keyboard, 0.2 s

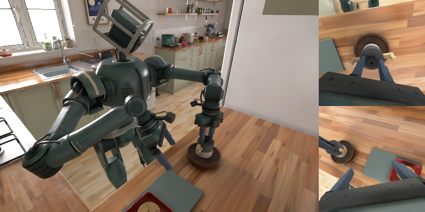R 38 426 461, 53 84 -8, -15 0 -99, 110. L 204 477 613, 0 100 0, 89 0 45, 38. Base. Camera 596, 0 47 88, 100 0 0

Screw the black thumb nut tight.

L> q23
